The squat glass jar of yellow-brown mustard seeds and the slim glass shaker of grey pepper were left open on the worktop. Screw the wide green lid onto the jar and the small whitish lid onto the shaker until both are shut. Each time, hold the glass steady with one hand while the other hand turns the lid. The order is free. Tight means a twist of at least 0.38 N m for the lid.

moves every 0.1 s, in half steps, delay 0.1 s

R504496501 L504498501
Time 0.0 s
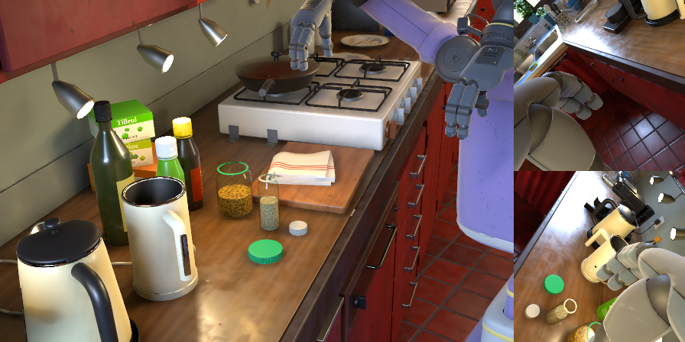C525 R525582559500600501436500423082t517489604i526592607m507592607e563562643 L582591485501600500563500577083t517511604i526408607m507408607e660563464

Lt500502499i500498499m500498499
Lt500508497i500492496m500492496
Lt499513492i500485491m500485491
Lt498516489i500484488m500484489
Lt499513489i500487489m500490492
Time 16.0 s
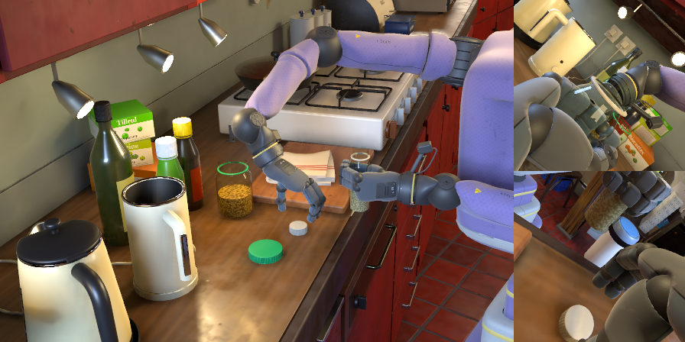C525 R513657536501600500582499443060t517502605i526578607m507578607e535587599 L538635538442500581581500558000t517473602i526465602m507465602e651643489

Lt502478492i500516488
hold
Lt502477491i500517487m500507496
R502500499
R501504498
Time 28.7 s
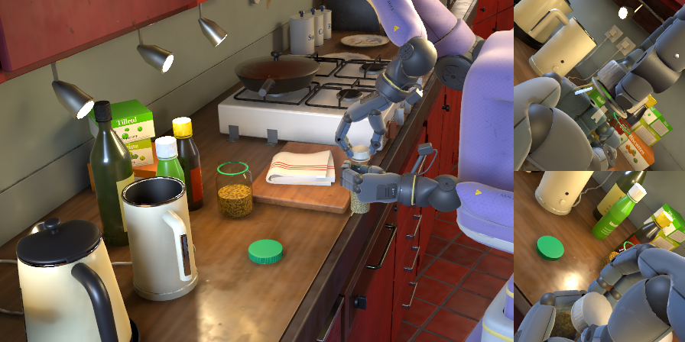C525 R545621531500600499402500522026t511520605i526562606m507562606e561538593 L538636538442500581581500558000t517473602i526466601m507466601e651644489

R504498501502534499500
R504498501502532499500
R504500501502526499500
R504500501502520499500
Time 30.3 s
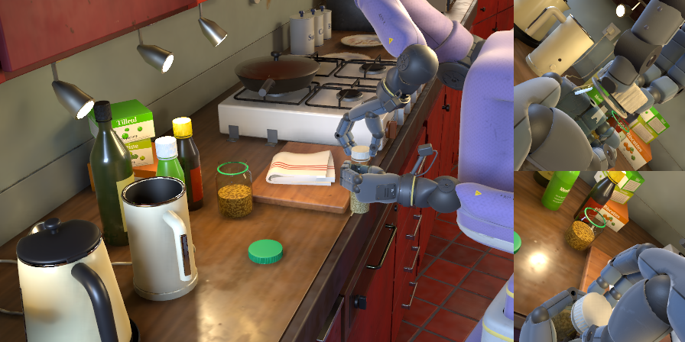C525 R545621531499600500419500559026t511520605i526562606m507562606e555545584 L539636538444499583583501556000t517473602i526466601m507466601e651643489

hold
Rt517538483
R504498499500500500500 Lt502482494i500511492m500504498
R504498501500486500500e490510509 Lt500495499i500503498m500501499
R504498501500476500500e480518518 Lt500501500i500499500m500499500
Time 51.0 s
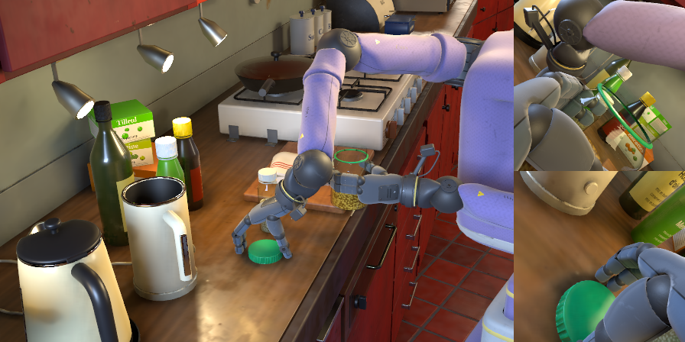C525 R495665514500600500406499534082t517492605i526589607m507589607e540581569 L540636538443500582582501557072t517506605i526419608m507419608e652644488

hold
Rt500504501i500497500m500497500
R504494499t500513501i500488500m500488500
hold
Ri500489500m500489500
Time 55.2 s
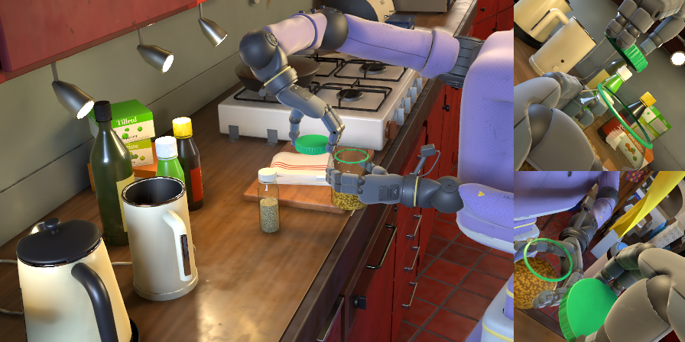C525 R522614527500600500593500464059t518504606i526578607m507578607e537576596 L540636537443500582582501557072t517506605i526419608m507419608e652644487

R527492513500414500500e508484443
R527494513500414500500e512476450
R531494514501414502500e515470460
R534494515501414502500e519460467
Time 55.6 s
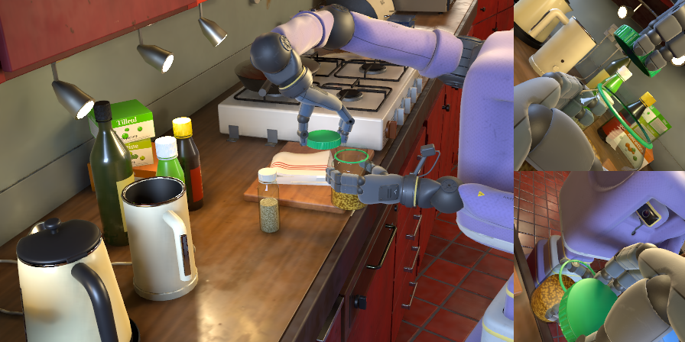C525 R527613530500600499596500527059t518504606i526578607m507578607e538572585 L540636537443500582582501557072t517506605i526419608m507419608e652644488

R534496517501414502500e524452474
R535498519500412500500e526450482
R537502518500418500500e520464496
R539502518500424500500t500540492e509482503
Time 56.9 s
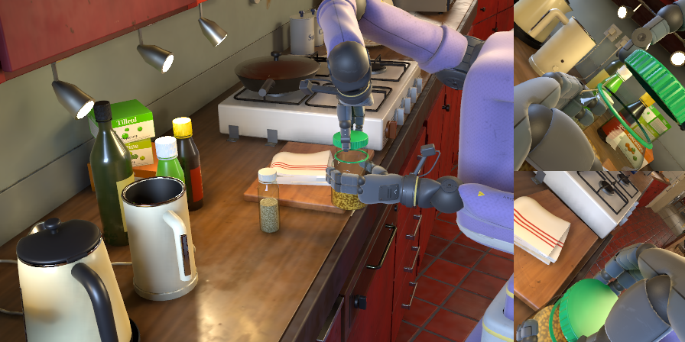C525 R540617536500600499534500594059t517504606i526578607m507578607e544561584 L540636538443500582582501557072t517506605i526419608m507419608e652644487

R506508500
R504508501
R504508501
R504508501
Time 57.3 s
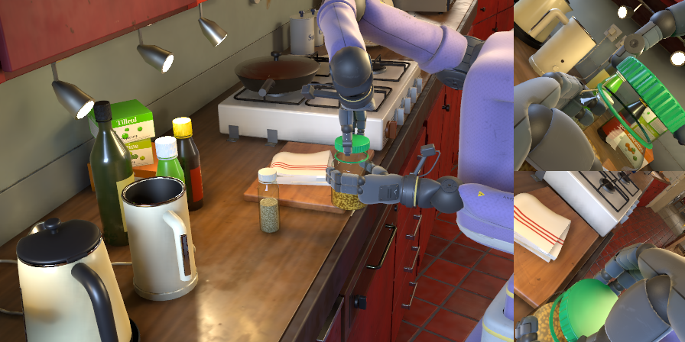C525 R541619536500600500534500594059t517504606i526578607m507578607e544561584 L540636538443500582582501557072t517506605i526419608m507419608e652644487

R502506501t502540492
R502508501
R504510501
R504508501
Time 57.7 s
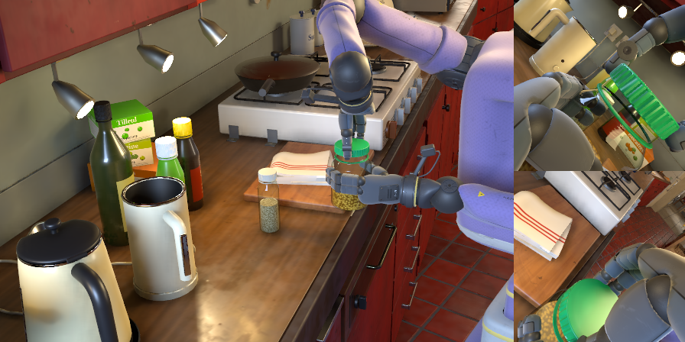C525 R541621536500600500534500594059t517504606i526578607m507578607e543562583 L540636538443500582582500557072t517506605i526419608m507419608e652644487

R504496501
L502494501
hold
hold
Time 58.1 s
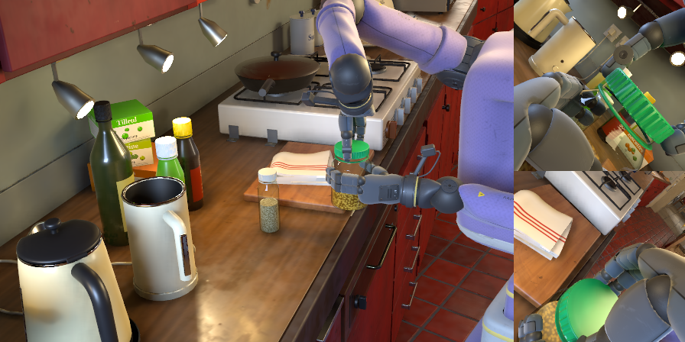C525 R541622536500600500534500594059t517503606i526578607m507578607e543562583 L540636537443500582582501557072t516505605i526419608m507419608e652644487

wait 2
R504496499500502500500
R504498499500522500500
R504498499500548500500
R504498501498566501500
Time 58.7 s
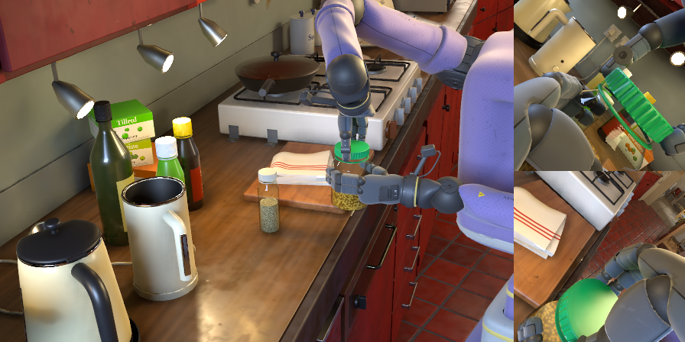C525 R541622536500600500544500590059t517503606i526578607m507578607e543563583 L540636537443500582582501557072t516505605i526419608m507419608e652644487

R504500501498576501500
R504500501500578500500
R504498499500578500500
R504498499500580500500 Lt502479502
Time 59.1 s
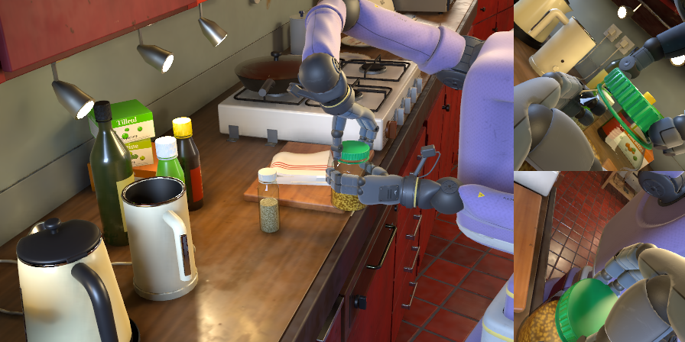C525 R541622536500600500584500554059t517503606i526578607m507578607e542564588 L540637537443500582582501557072t516505605i526419608m507419608e652644487

R504498501500580500500
R502498501500578500500
R504498501498578501500
R504500501498580501500
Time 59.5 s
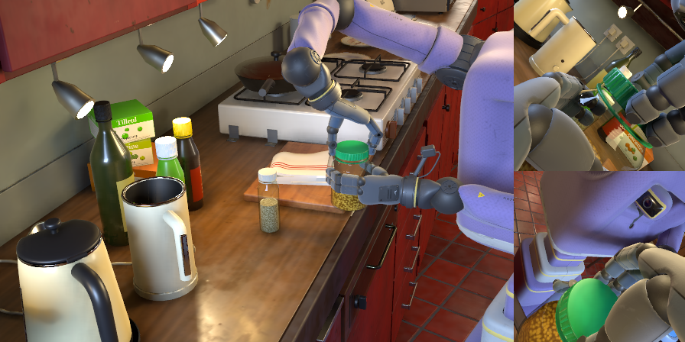C525 R541622536500600500600500497059t517503606i526578606m507578606e541566599 L540637537443499582582501557072t517505605i526419608m507419608e652644487

R504498501500578500500
R504498501500578500500t503541492
R504498501500580500500
R504498501499580498500
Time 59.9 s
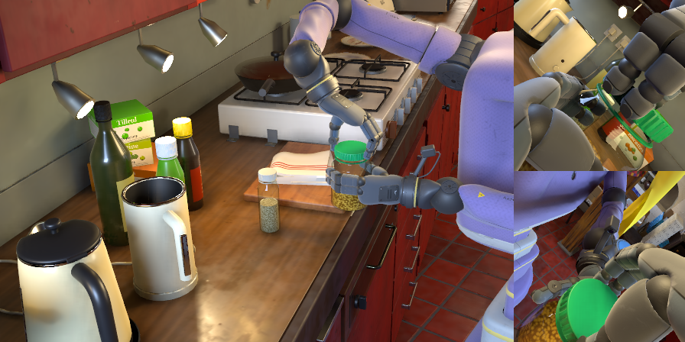C525 R541622536499600500582501443059t517503606i526578606m507578606e543568614 L540637537443499582582501557072t517505605i526419608m507419608e652644487

R504498499499580498500
R504498499499578498500
R504498501500578500500
R504498501500578500500
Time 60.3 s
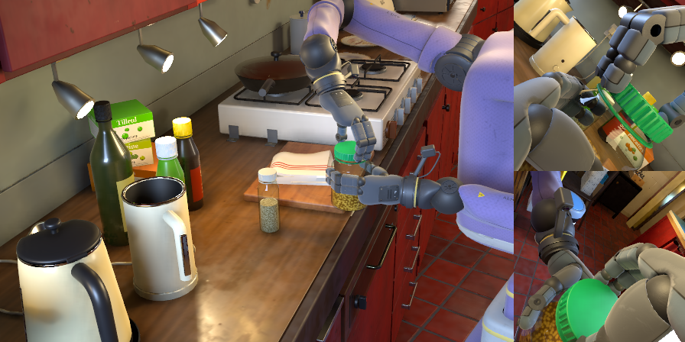C525 R541623536500600500536500407059t517503606i526578606m507578606e547571626 L540637537443500582582500557072t517505605i526419608m507419608e652644487

R504498501499580498500
R504498501499580498500
R502498501500580500500
R503500503502568508500
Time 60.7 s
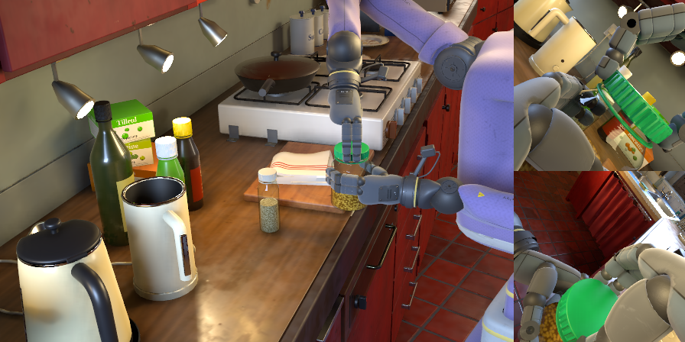C525 R541623536500600500478500402059t517503606i526578606m507578606e556557629 L540637537443500582582501557072t517505605i526419608m507419608e652644487

R503502510512546519500
R505500509512556513500
R503498503499588496500
R499498498483614486500
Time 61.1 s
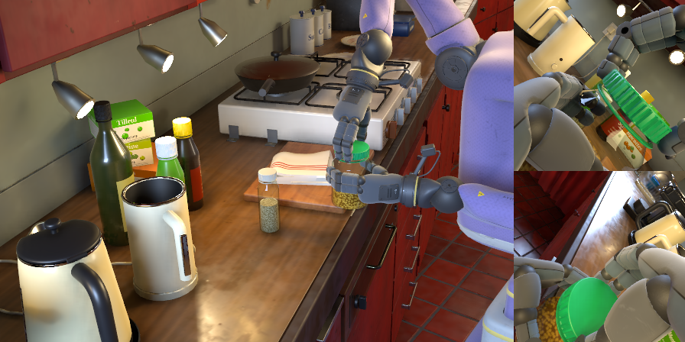C525 R541622537493600507439501421059t518503606i526578606m507578606e573533612 L540636538443499582582500557071t517506605i526419608m507419608e652644488

R501500496487606491500
R505500496495590497500
R504498499499582498500
R504498501499574498500
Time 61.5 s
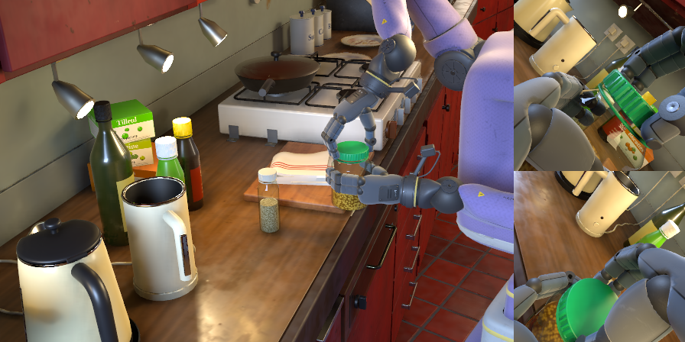C525 R541622536499600500402499482059t518503606i526578606m507578606e569534604 L540637537443500582582500557071t518506605i526419608m507419608e652644487

R502498501501566498500
R502500501501550498500
R504498501500538500500
R504498501500530500500
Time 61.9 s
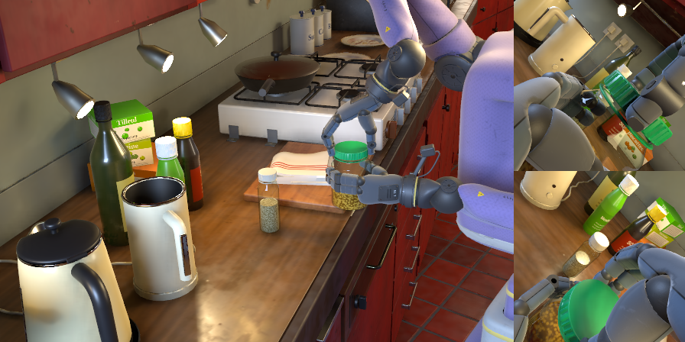C525 R541623536499600500403499523059t514503606i526578606m507578606e563537596 L540637538444500583583500556071t518506605i526419608m507419608e652643487

R504498501499528498500t508541492
R504500501499522498500
R504500501499516498500 Lt499479502
R505498503499514498500t511541492
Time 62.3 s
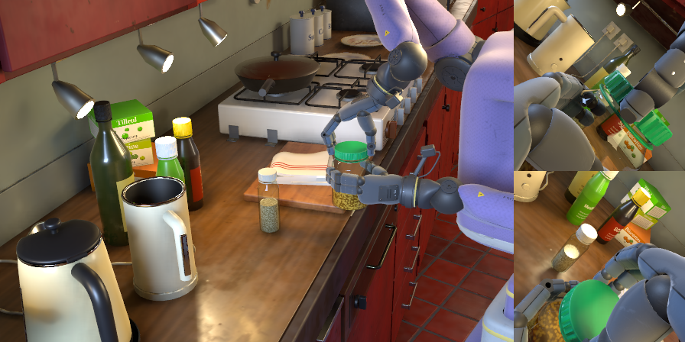C525 R541623536499600500407499538059t512503606i526578606m507578606e561539592 L540637538444500583583501556071t517506605i526419608m507419608e652643487

R505498503499514498500
R504498501500512500500
R504498501500512500500
R502498501499514498500
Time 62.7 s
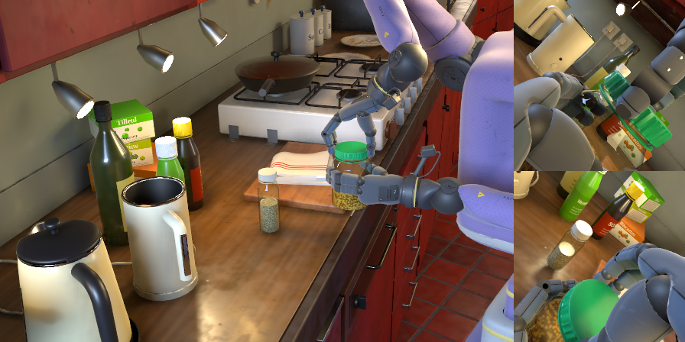C525 R541623536499600500410499543059t514503606i526578606m507578606e560540591 L540637538445500583583501555071t517506605i526419608m507419608e652643486

R502498501499514498500
R504500501500514500500t511541492m499484498
R504498501500514500500
R504498501499514498500
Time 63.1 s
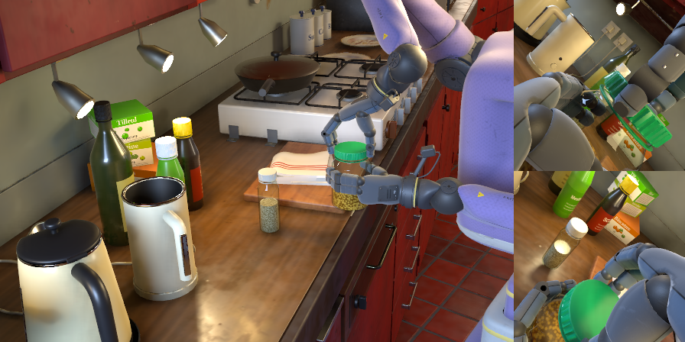C525 R541623536499600500413499549059t513503606i526578606m507578606e559541590 L540637538445500583583501555071t516506605i526419608m507419608e651643486

R504498501500498500500t513541492m499484498 L504498501500500500500
hold
R502496501 L502496501
hold
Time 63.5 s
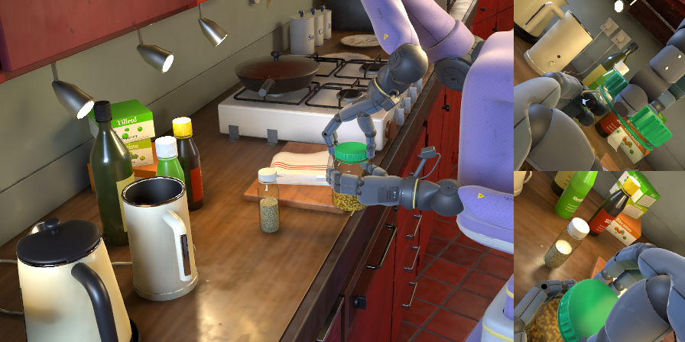C525 R541623536499600500412499547059t516503606i526578606m507578606e559541591 L540637538447500585585500553071t517506605i526419608m507419608e651642485

hold
R502496499500494500500e488512508 Lt500483502i500523497m500513499
R504496499500484500500t512542492m499485498e475522522 Lt500496501i500507500m500504500
R502498501500486500500 Lt500501500i500499500m500499500
Lt500504500i500497501m500497501
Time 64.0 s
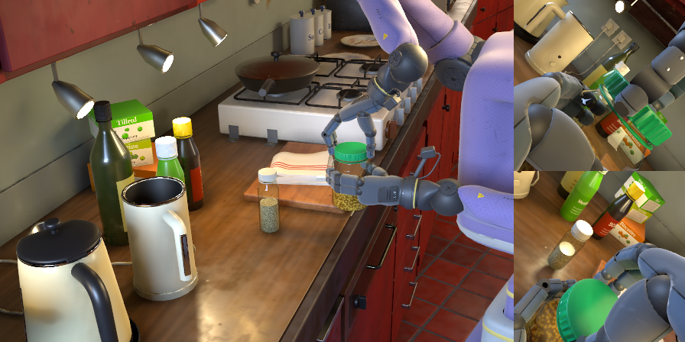C525 R541623536499600500409499541059t518503606i526578606m507578606e556543593 L540637537446500584584500554073t517506605i526418608m507418608e651642486

R504496499t506541492m499485498 Lt500506499i500496500m500496500
Lt500514494i500482492m500482492
Rt502541492m499485498 Lt502516490i500478488m500482490
Lt499512492m500483490
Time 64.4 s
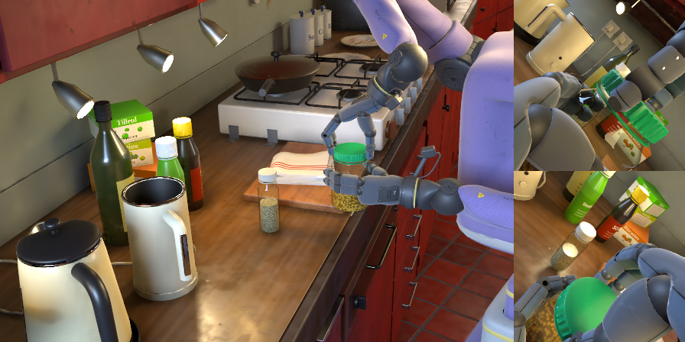C525 R541623536499600500408499539059t524503606i526578606m507578606e556544594 L540637538445500584584500555083t517514603i526409607m507409607e651643486

Rt500541492m499485498 Lt499503497i500496497m500496497
Lt499498501i500502501m500502501
Rt499541492 Lt500497502
hold
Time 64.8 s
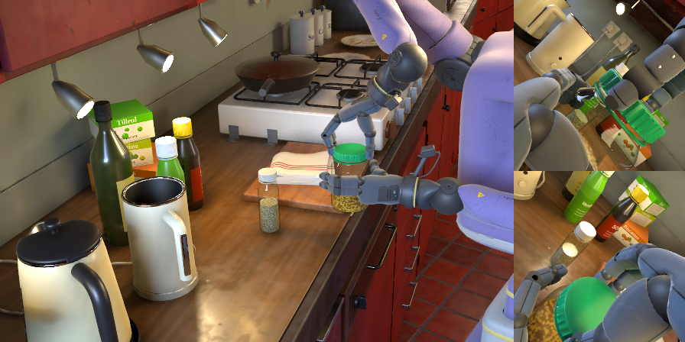C525 R541623536499600500408499539059t523503606i526578606m507578606e555544594 L540637538445500583583500555083t516524596i526395599m507395599e652643486

R502494501
R497494511e486516517
R486496523t500541492e472532538
R474498539500498500500e462550561
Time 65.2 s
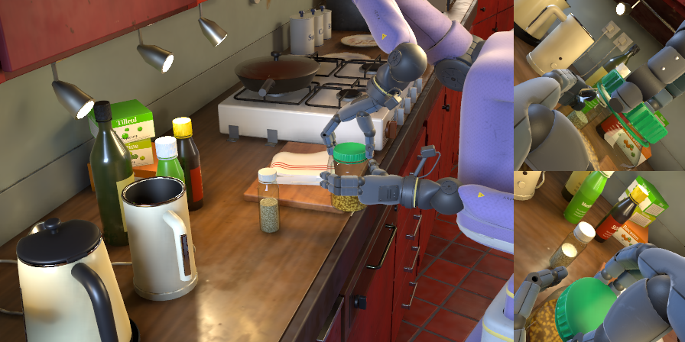C525 R540623537499600500408499539059t521503606i526578606m507578606e555545595 L540637538445500583583500555083t516523598i526397600m507397600e651643486

R465496550500494500500e468554576
R451492558498486501500e481558597
R437492561499474502500t499541492
R426494553501466502500
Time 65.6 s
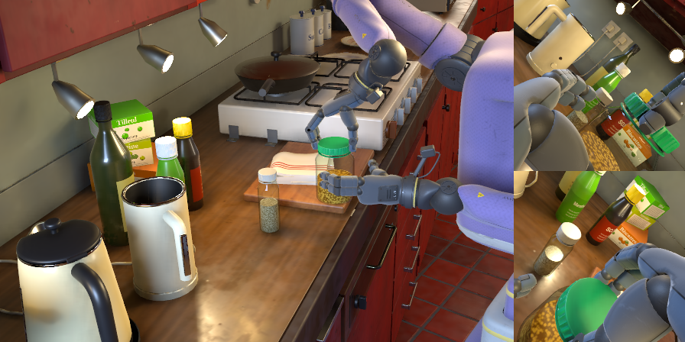C525 R532623547500600499406500535059t520503606i526578606m507578606e548557612 L540637538445500583583500555083t516522598i526397600m507397600e651643486

R417496545501462502500
R413494538501458502500
R410494533501456502500
R409494525501454502500
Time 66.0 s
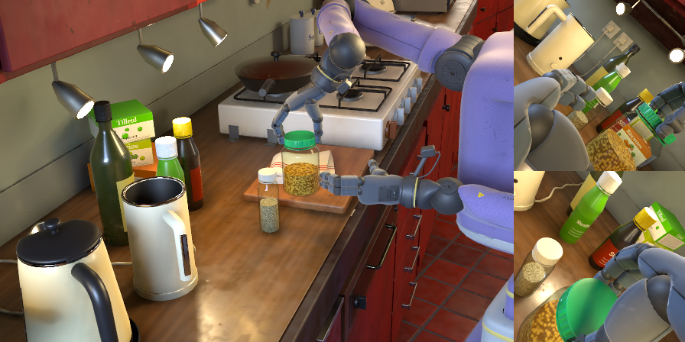C525 R514623558500600499400500508059t519503606i526578606m507578606e548576633 L540637538445500583583500555083t516522598i526397600m507397600e652643486

R408496515501454502500
R408496500501458502500
R411496487501462502500
R416502477499468504500
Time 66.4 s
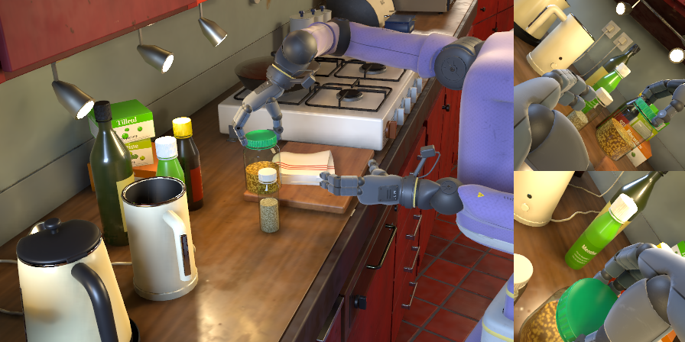C525 R493624561501600499403500476059t518503606i526578606m507578606e547588636 L540637538445500583583500555083t516522598i526397600m507397600e652643486

R425514472499474502500
R450528477499484502500
R475536485
R495534491
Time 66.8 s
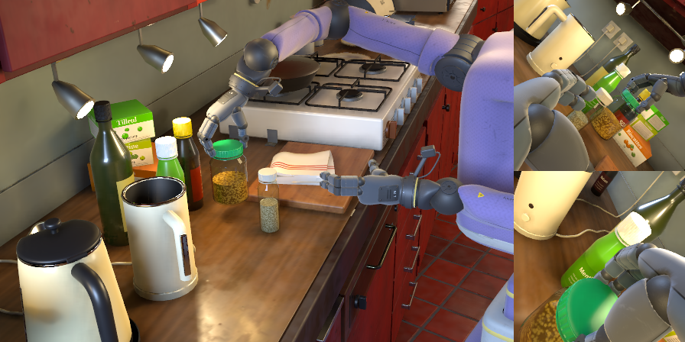C525 R477628557500600499409500458059t518503606i526578606m507578606e545577627 L540637538445500583583500555083t516522598i526397600m507397600e652643486

R503524495500500500500
R506512498t500541492
hold
hold
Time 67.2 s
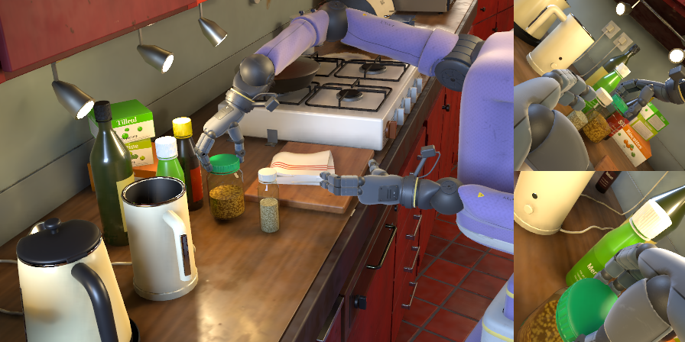C525 R475634555500600499410499457059t518503606i526578606m507578606e543578625 L540637538445500583583500555083t516522598i526397600m507397600e652643486

R504494501500498500500
hold
hold
hold
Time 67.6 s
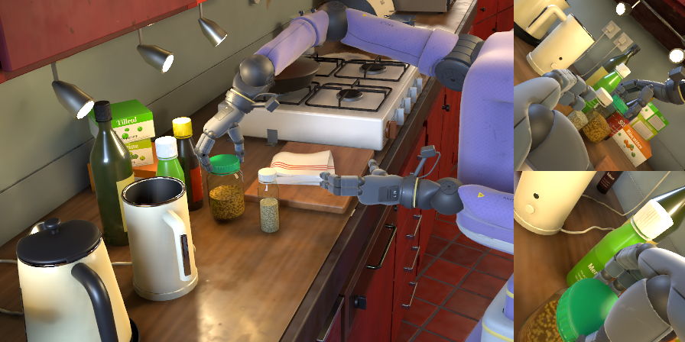C525 R475635555500600499410500456059t518503606i526578606m507578606e543578625 L540637538445500583583500555083t516522598i526397600m507397600e652643486

R504498501
R504504501
R504506501
R504506501
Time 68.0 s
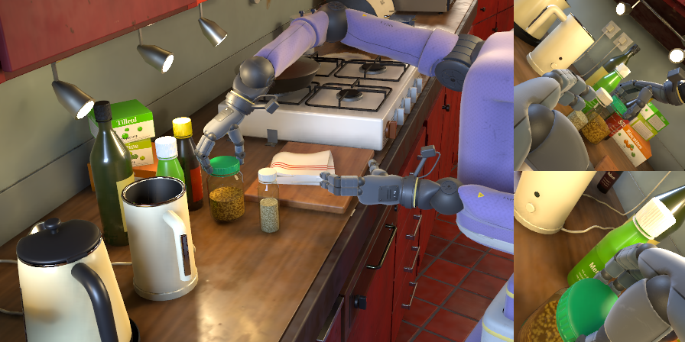C525 R475636555500600499410500456059t518503606i526578606m507578606e543578625 L540637538445500583583500555083t516522598i526397600m507397600e652643486

R504506501
R504506501
R504494501
hold
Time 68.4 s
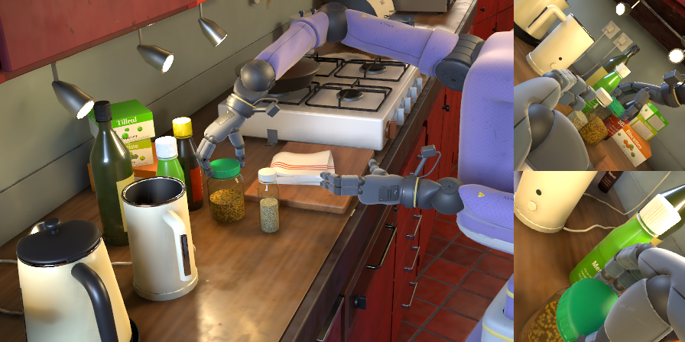C525 R476637555499600499410499456059t518503606i526578606m507578606e543578624 L540637538445500583583501555083t516522598i526397600m507397600e652643486

Rt499541492
hold
hold
hold
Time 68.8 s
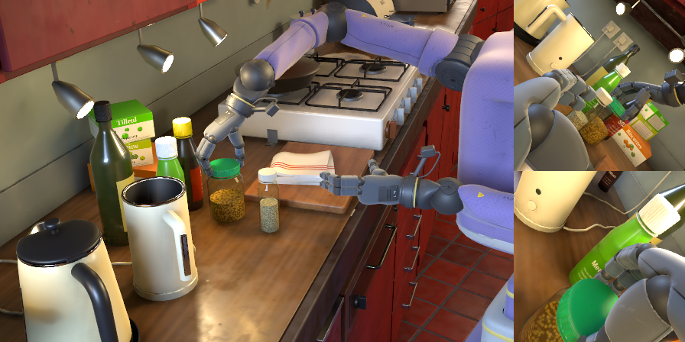C525 R476637555500600499410500456059t516503606i526578606m507578606e543578624 L540637538445500583583500555083t516522598i526397600m507397600e652643486

R502496501t500527497i500480497m500490499
Rt500506500i500495500m500498500
Rt500499500i500502500m500502500
R504494501t500497500i500504500m500504500
Rt500495500i500508500m500508500
R504492501t500490499i500510500m500511500
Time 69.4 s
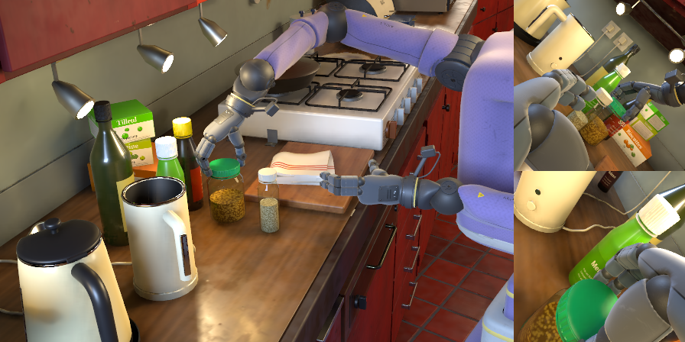C525 R475637555500600499410499456066t517499606i526581606m507581606e543578624 L540637538445500583583500555083t516522598i526397600m507397600e652643486

R504484501t500490498i500507500m500507500
R504470501t500496499
R509452502
R515436502
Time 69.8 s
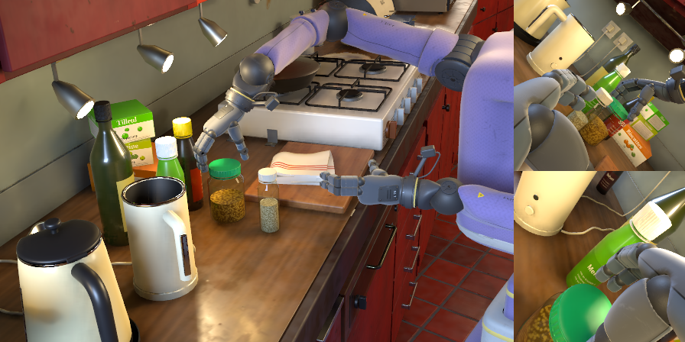C525 R476633555500600499410499456082t517491605i526589607m507589607e543578625 L540637538445500583583500555083t516522598i526397600m507397600e652643486

R535432500
R556434498
R566446497
R564460498
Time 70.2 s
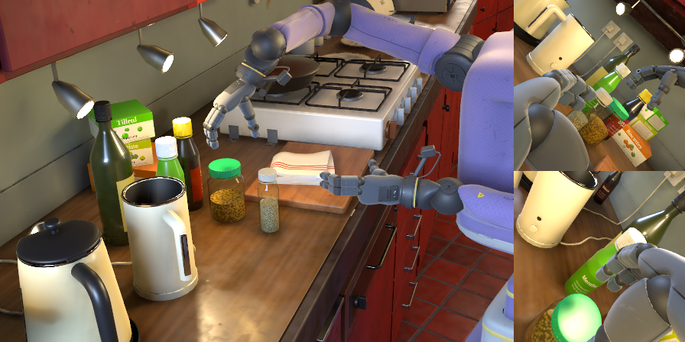C525 R484619555499600499410499456082t517491605i526589607m507589607e546576629 L540637538445500583583500555083t516522598i526397600m507397600e652643486

R552474499
R537482499
R521490500
hold
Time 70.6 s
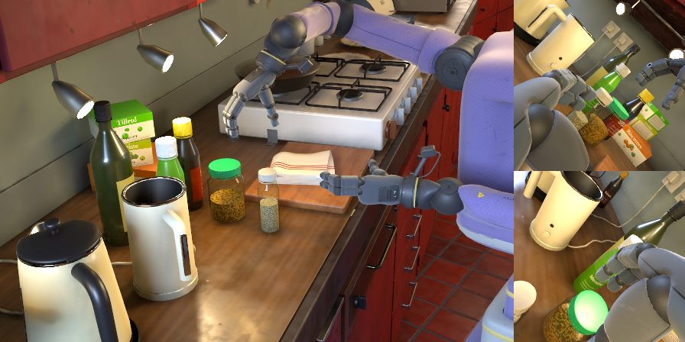C525 R493615554499600499410499456082t517491605i526589607m507589607e548577633 L540637538445500583583500555083t516522598i526397600m507397600e652643486

hold
hold
hold
hold
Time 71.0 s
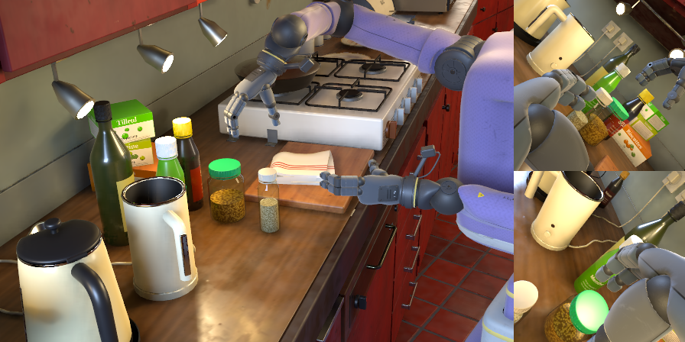C525 R493614554500600499410499456082t517491605i526589607m507589607e548577633 L540637538445500583583500555083t516522598i526397600m507397600e652643486

hold
hold
hold
hold
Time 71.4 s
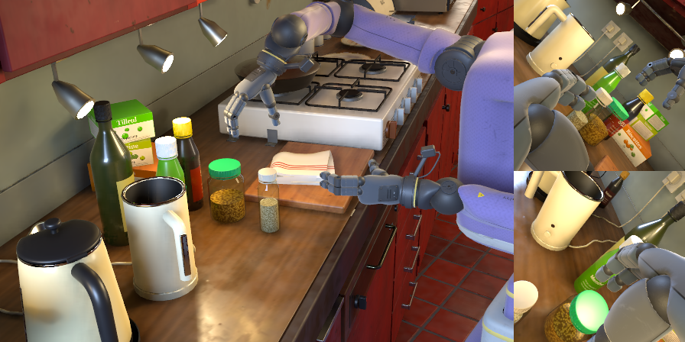C525 R493614554500600499410499456082t517491605i526589607m507589607e548577633 L540637538445500583583500555083t516522598i526397600m507397600e652643486

done
